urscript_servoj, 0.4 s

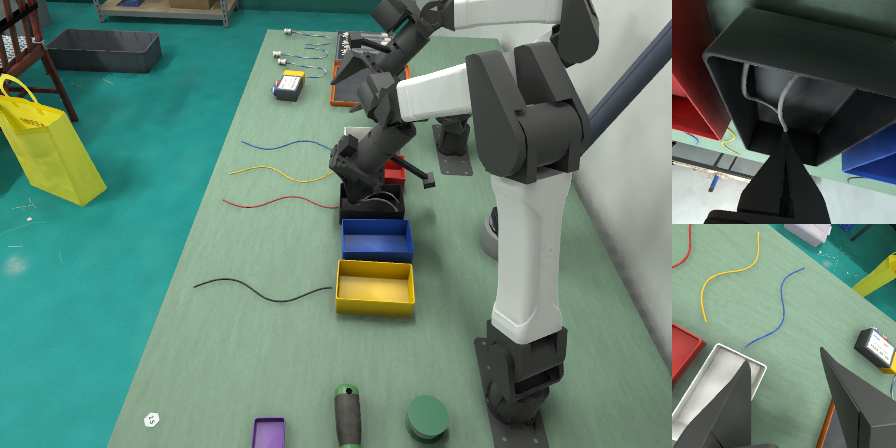R joints -20 -46 149 40 76 120, 309 -307 920, 63 3 -77, 55 -72 42, 75. L joints 65 23 100 35 117 59, 281 -71 830, 55 -11 -83, 5 99 -10, 0. Camera 299 598 1406, 2 -72 -69, -100 -4 2
servoj([-0.3490, -0.8111, 2.6074, 0.6992, 1.3229, 2.0940]) # right
rq_move(0) # right
servoj([1.1344, 0.4026, 1.7472, 0.6128, 2.0416, 1.0235]) # left
rq_move(255) # left

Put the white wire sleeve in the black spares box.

servoj([1.1345, 0.4086, 1.7478, 0.5973, 2.0479, 1.0015]) # left
